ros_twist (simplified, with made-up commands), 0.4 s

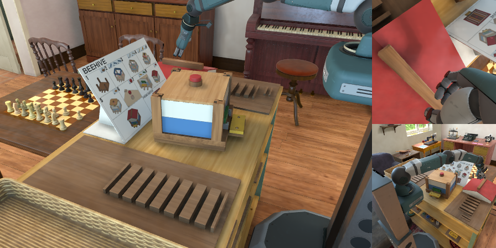R 788 -306 184, 36 -72 -59, 25 69 -68, 10, tips 17 49 121, 23 71 100, 5 77 106. Base. Camera 192 964 611, 35 -77 -53, -91 -42 0

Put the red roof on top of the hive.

twist: {linear: {x: 0.000, y: 0.000, z: -0.055}, angular: {x: 0.00, y: 0.00, z: 0.00}}
gripper: {position: 0.010}
thumb: {thumb_x: 0.000, thumb_y: 0.000, thumb_z: 0.000}
index: {index_x: 0.000, index_y: 0.000, index_z: 0.000}
middle: {middle_x: 0.000, middle_y: 0.000, middle_z: 0.000}
cmd_vel: {linear: {x: 0.000, y: 0.000}, angular: {z: 0.000}}
